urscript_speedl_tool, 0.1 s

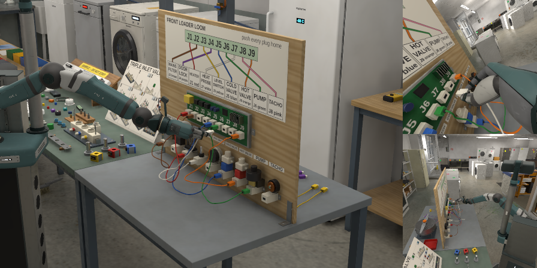R 9 737 2116, 82 33 47, 48 7 -88, 4, tips 16 34 125, 16 61 126, 7 45 63. Base. Camera 995, 0 33 94, 100 1 0

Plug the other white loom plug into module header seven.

speedl(in_tool([0.022, -0.005, 0.080, 0.05, 0.06, -0.06]), a=5)
rq_move(255)
set_thumb([0.000, 0.000, 0.000])
set_index([0.000, 0.000, 0.000])
set_middle([0.000, 0.000, 0.000])
set_base([0.000, 0.000, 0.00])
